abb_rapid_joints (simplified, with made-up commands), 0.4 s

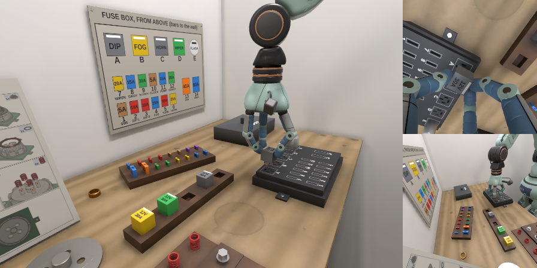R joints -23 28 99 -4 46 22, 457 195 87, 0 0 -100, 100 6 0, 17, tips 0 -34 147, 6 4 144, -7 4 144. Torso joints 273. Base. Camera 228 626 282, 67 -67 -31, -72 -69 -4
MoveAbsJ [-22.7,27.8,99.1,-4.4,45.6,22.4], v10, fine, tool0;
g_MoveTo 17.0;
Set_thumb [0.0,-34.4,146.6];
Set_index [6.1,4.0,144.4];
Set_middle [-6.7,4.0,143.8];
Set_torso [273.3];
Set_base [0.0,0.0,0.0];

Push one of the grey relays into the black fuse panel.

MoveAbsJ [-22.6,28.5,100.0,-4.5,44.1,20.4], v30, fine, tool0;
g_MoveTo 2.4;
Set_thumb [0.0,-15.2,140.3];
Set_index [0.1,-10.0,137.4];
Set_middle [-2.7,-7.0,138.8];
